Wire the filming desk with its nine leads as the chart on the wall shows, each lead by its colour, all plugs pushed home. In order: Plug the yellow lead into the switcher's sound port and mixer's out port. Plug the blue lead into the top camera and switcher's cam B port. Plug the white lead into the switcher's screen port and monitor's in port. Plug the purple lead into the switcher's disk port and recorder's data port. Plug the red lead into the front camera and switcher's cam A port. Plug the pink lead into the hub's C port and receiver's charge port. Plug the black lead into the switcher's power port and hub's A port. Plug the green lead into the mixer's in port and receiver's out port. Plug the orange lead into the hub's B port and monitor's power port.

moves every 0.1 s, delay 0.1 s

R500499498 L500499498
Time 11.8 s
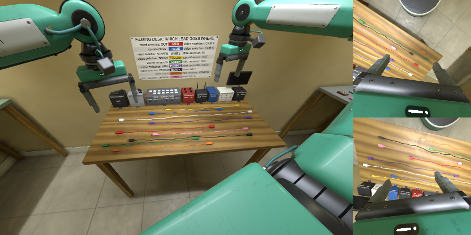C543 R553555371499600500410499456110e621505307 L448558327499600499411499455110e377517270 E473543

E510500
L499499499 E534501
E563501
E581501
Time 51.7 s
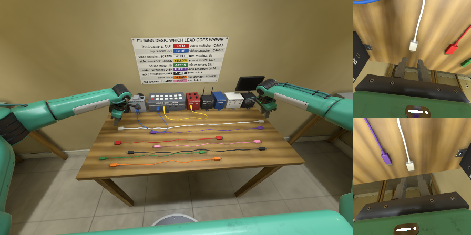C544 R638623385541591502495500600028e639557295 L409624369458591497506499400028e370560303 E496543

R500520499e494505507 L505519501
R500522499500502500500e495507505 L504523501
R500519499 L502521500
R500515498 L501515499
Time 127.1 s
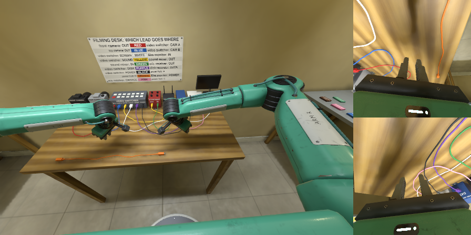C544 R510621352529591530431499573034e585549331 L405622342460591513471500404019e353547284 E496543

R519500459499516500500 L482499466500482500500
R518502461499515500500 L484501467500483500500
R514500471500511500500 L488499475499487501500
R509500481499507500500 L493499485499492501500
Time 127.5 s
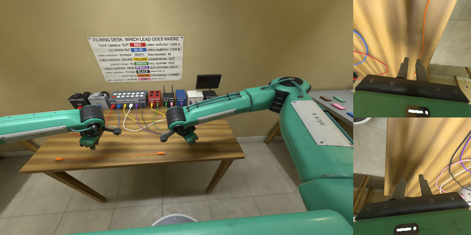C544 R518622335536591521450499586034e589552330 L397622327458591501498500400019e347549274 E496543

R504500491499504500500 L497499493500496500500
R502500497
L501499499
hold
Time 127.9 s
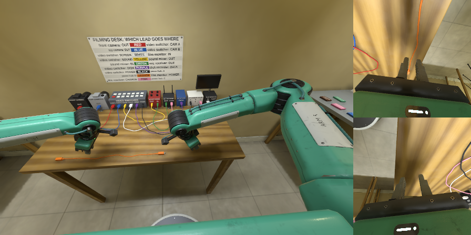C544 R520622330537591518456500590034e590553329 L394622323458591497506500400019e345550271 E496543

B500501500
B500508500
B500521500
B500536500
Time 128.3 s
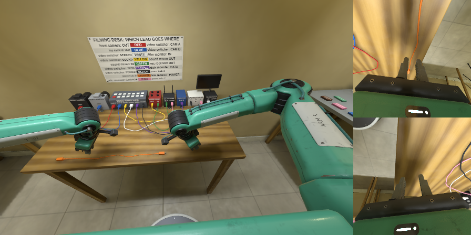C544 R520622330537591518456500590034e590553329 L394622323457590497506500400019e345550271 E496543

B500548501
B500555501
B500557500
B501554500
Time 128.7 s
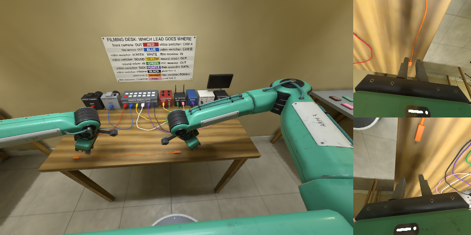C544 R520622330537591518456500590034e590553330 L394623323458591497506500400019e345550271 E496543

B501547501
B500536501
B500522500
hold
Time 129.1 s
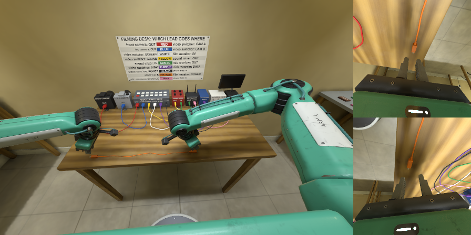C544 R521622330538591518456500590034e592553329 L395623323458591497506500400019e347550271 E496543

hold
hold
hold
hold
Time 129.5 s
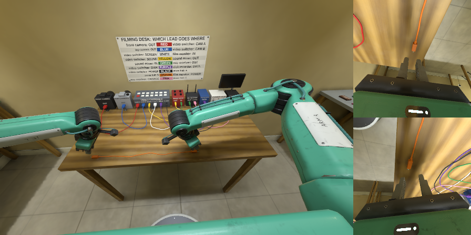C544 R520622330537591518456500590034e590553329 L394622323458591497505500400019e345550271 E496543

hold
hold
hold
R503511498500497500500 L502510499
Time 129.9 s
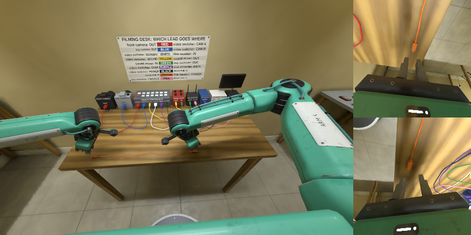C544 R521622330537591518456500590034e590553330 L395622323458591497506500400019e345550271 E496543

R503522498500494500500 L502521498500499500500
R503525499500495500500 L502525498
R503524498500496500500 L502523499
R502519498 L502518499500500501500
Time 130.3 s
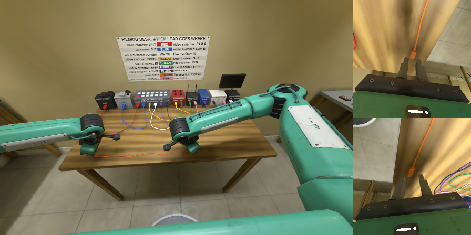C544 R521631329536591520450500587034e591557329 L395632322458591497507499400019e346553273 E496543

R501513498 L502512499
R501505499 L501505499
hold
hold
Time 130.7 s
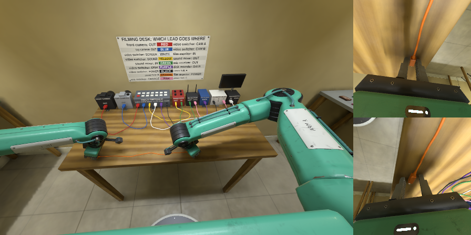C544 R522636329536591521449500586034e590561329 L395636322457590497507499400019e347555275 E496543

R501500500501500501466 L501499499500500500481
R501500500
R501499499500500500500
hold
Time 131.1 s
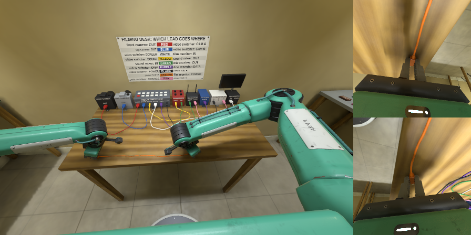C544 R522636329535591522449499586012e591561329 L395636322457590497507499400012e347555275 E496543

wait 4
R501500499 L500499499
hold
R500500500
hold
R501499499
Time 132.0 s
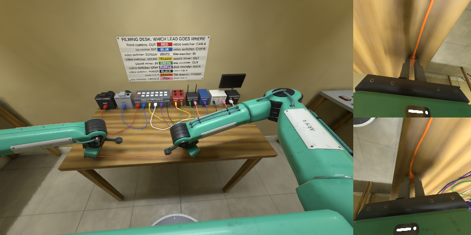C544 R521636329536591521449500586012e590561329 L395636322457590497507499400012e347555275 E496543

L500498499
R501495499500499500500 L500492500500502500500
R501489500500497500500e500490500 L502485501500505500500
R502482501500495500500 L508476504500510500500
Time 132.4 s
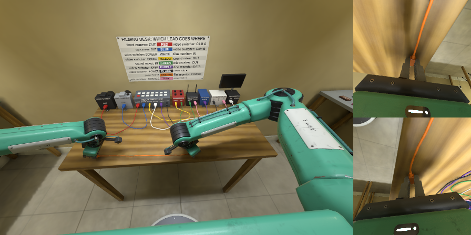C544 R521635329535591522448500585012e591561329 L395634323457590497504499400012e347555274 E496543

R503478504500494500500 L516471509500514500500e505487508
R505480510500491500500 L531479517500516500500e516487526
R507485517500489500500 L544490523500517501500
R510491522500488500500 L549496527500518501500
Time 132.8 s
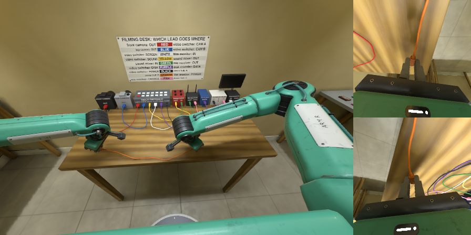C544 R523626333533591526438500579012e594554329 L405625329458591507483499401012e350550279 E496543

R511495525500487500500 L550497527500517500500
R512496526501487500500 L550496526500517499500
R512496526501487500500 L549496526501517499500e535495535
R511496526500487500500 L549496526501517499500
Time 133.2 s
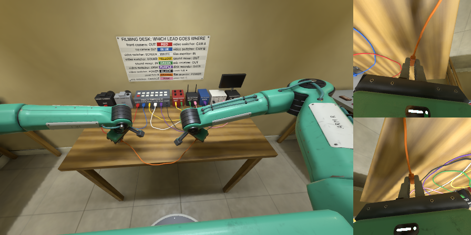C544 R527624344527591532424500565012e601551325 L426624340461590517458498409012e363549296 E496543

R511496527500487500500e515494492 L549496526500517499500
R511497527500487501500e516495491 L549497526500517500500
R511497526501488501500e516496491 L549497526501517500500
R511497525501488500500 L550497526501517499500
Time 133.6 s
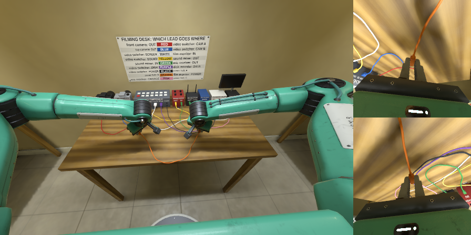C544 R532623356520591536413499549012e608548321 L448623352466590526436498423012e380547310 E496543

R510496525500487500500 L549497526500518499500
R510497524500487500500 L548498526500518500500
R509497524501487500500 L548498526501519500500
R509498523501487500500 L548498525501519499500
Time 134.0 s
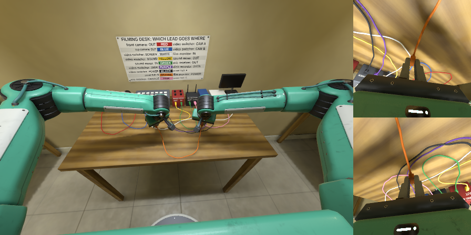C544 R537622368512591540405499531012e614548317 L469622364475591534418498443012e396547318 E496543

R509498522500487500500 L548499525501519499500
R509497522500487500500 L548499525500519500500
R508497522500487500500e504499497 L547499525500519500500
R508498522500488500500 L546499524501518499500
